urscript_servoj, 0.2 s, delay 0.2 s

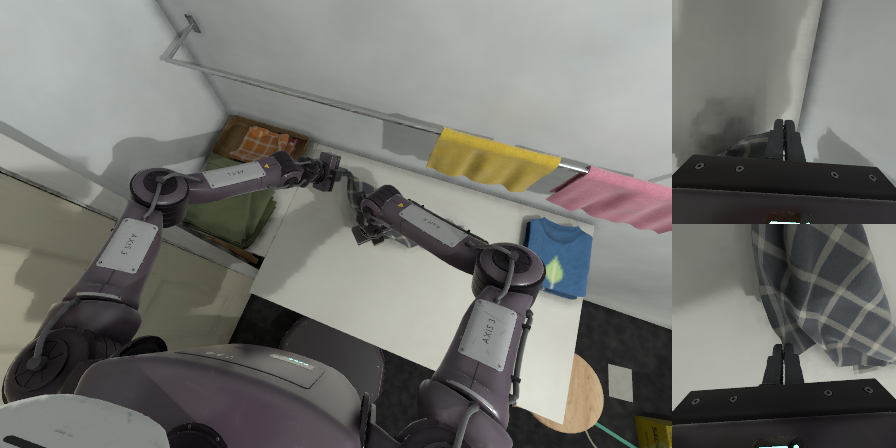R joints 68 25 -103 80 -61 -21 107, 481 -100 77, 10 0 -99, 57 -82 6, 3. L joints 73 16 -117 58 -17 -4 30, 667 32 107, 49 -37 -79, 81 -14 57, 2. Torso joints 892. Base. Camera 213 -127 988, 29 15 -94, 22 -97 -9
servoj([1.1806, 0.4337, -1.7899, 1.3969, -1.0577, -0.3692, 1.8711]) # right
rq_move(249) # right
servoj([1.2754, 0.2805, -2.0476, 1.0094, -0.2910, -0.0773, 0.5308]) # left
rq_move(250) # left
set_torso([0.892])
set_base([0.000, 0.000, 0.0000])

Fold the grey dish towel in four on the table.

servoj([1.3250, 0.5289, -1.8153, 1.6326, -1.1088, -0.4242, 1.8298]) # right
rq_move(255) # right
servoj([1.4080, 0.4374, -2.0615, 1.3175, -0.3534, -0.2488, 0.6267]) # left
rq_move(255) # left
set_base([0.000, 0.000, -0.0002])
